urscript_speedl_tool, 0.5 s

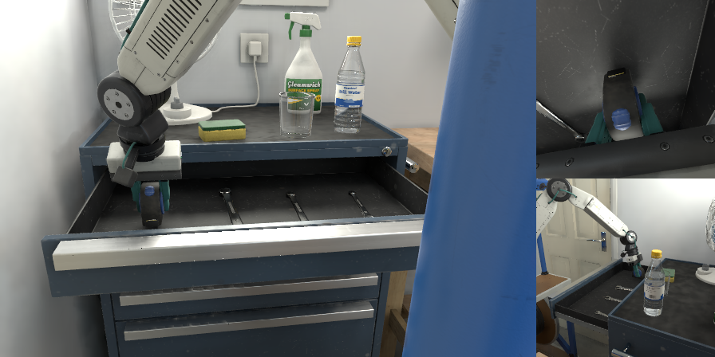R -201 305 684, -5 94 34, -99 1 -15, 32. Camera 346, 1 35 94, 100 -2 0

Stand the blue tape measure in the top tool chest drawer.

speedl(in_tool([0.011, 0.001, 0.030, 0.00, 0.00, 0.00]), a=5)
rq_move(116)
